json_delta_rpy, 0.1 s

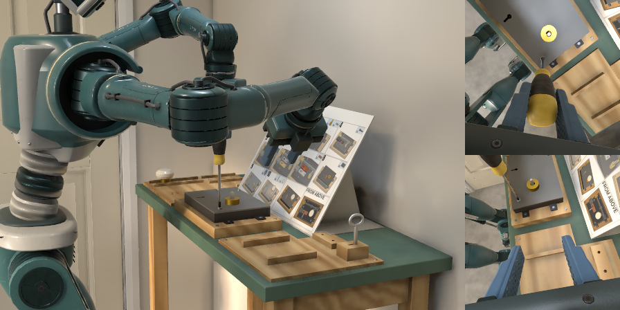R 409 -258 192, 0 67 -74, 100 1 0, 48. L 350 -75 219, 0 0 -100, 61 -79 0, 29. Base. Camera -223 -1515 477, 38 90 -20, 92 -39 0

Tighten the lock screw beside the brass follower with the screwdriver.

{"left": {"position": {"x": -0.4, "y": 0.4, "z": 0.0}, "rotation": {"roll": -0.2, "pitch": 0.0, "yaw": -9.8}, "grip": 0.01}}
